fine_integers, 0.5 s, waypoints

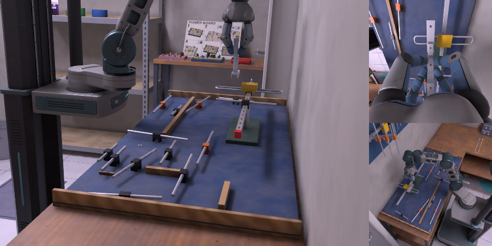R 587 54 274, 0 0 -100, 71 -70 0, 20, tips 0 -19 156, 20 0 156, 0 20 156, -19 0 156. Base. Camera 696 -1388 445, -18 94 -29, 98 20 3
58680,5365,27360,28935,12164,-38,2037,0,-1927,15595,2043,0,15585,0,2010,15597,-1939,0,15616,0,0,0

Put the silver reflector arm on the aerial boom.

63198,16471,24249,28964,12189,-22,580,0,-795,15066,39,0,14491,100,-72,14410,105,0,14464,23,0,2
